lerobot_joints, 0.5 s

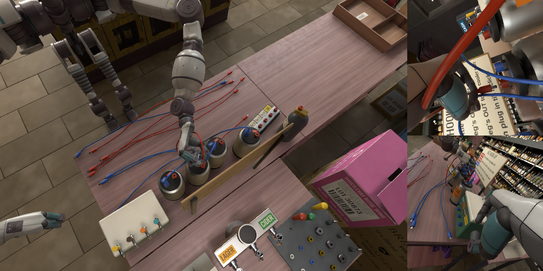R joints 125 49 -97 50 142 -71 -73, 909 -416 263, 10 22 -97, 40 88 24, 10, tips 24 36 133, 26 80 135, 8 54 93. L joints 126 39 -113 85 -29 -30 52, 1039 166 288, 95 27 -13, -29 94 -19, 0, tips 24 -48 133, 28 -65 136, 8 -56 78. Torso joints 414. Base. Camera 1241 -34 1184, -30 27 -91, 58 81 4
{"right_j1.pos": 124.7, "right_j2.pos": 48.8, "right_j3.pos": -96.7, "right_j4.pos": 50.2, "right_j5.pos": 142.2, "right_j6.pos": -70.7, "right_j7.pos": -72.7, "right_grip.pos": 9, "right_thumb_x.pos": 24.1, "right_thumb_y.pos": 36.4, "right_thumb_z.pos": 133.3, "right_index_x.pos": 26.0, "right_index_y.pos": 80.1, "right_index_z.pos": 135.1, "right_middle_x.pos": 8.2, "right_middle_y.pos": 54.3, "right_middle_z.pos": 92.5, "left_j1.pos": 125.7, "left_j2.pos": 39.0, "left_j3.pos": -112.6, "left_j4.pos": 85.3, "left_j5.pos": -29.0, "left_j6.pos": -29.8, "left_j7.pos": 52.5, "left_grip.pos": 0, "left_thumb_x.pos": 23.9, "left_thumb_y.pos": -48.0, "left_thumb_z.pos": 133.4, "left_index_x.pos": 27.7, "left_index_y.pos": -64.7, "left_index_z.pos": 135.9, "left_middle_x.pos": 8.5, "left_middle_y.pos": -56.3, "left_middle_z.pos": 77.7, "t1.pos": 414.3, "forward.pos": 0.0, "left.pos": 0.0, "turn_left.pos": 0.0}

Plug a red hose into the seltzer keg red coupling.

{"right_j1.pos": 124.7, "right_j2.pos": 48.9, "right_j3.pos": -96.7, "right_j4.pos": 50.3, "right_j5.pos": 142.2, "right_j6.pos": -70.7, "right_j7.pos": -72.7, "right_grip.pos": 9, "right_thumb_x.pos": 24.1, "right_thumb_y.pos": 36.5, "right_thumb_z.pos": 133.3, "right_index_x.pos": 26.2, "right_index_y.pos": 80.6, "right_index_z.pos": 134.9, "right_middle_x.pos": 8.2, "right_middle_y.pos": 54.4, "right_middle_z.pos": 92.7, "left_j1.pos": 128.5, "left_j2.pos": 38.0, "left_j3.pos": -115.8, "left_j4.pos": 84.9, "left_j5.pos": -24.3, "left_j6.pos": -28.3, "left_j7.pos": 52.2, "left_grip.pos": 0, "left_thumb_x.pos": 25.3, "left_thumb_y.pos": -57.1, "left_thumb_z.pos": 129.0, "left_index_x.pos": 30.1, "left_index_y.pos": -55.2, "left_index_z.pos": 130.5, "left_middle_x.pos": 8.5, "left_middle_y.pos": -56.3, "left_middle_z.pos": 78.6, "t1.pos": 414.2, "forward.pos": 0.1, "left.pos": 0.1, "turn_left.pos": 0.0}
